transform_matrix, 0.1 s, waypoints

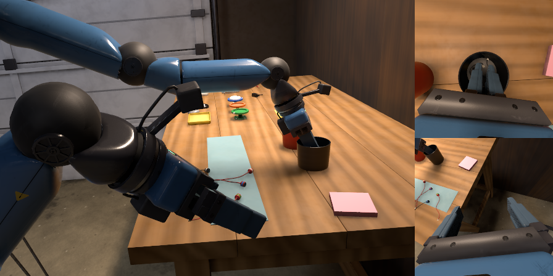R 529 -233 152, 71 30 -64, 39 -92 0, 94. L 811 157 36, 42 -13 -90, -30 -95 0, 13. Camera 477 -613 377, 9 94 -33, 99 -12 -8
right matrix: 0.592 0.390 0.705 0.529 0.253 -0.921 0.297 -0.233 0.765 0.003 -0.644 0.152; gripper: 0.094
left matrix: 0.857 -0.299 0.419 0.811 -0.267 -0.954 -0.135 0.157 0.440 0.003 -0.898 0.036; gripper: 0.013

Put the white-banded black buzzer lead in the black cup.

right matrix: 0.591 0.392 0.705 0.530 0.256 -0.920 0.296 -0.232 0.765 0.005 -0.644 0.152
left matrix: 0.853 -0.299 0.427 0.811 -0.266 -0.954 -0.136 0.157 0.449 0.002 -0.894 0.036
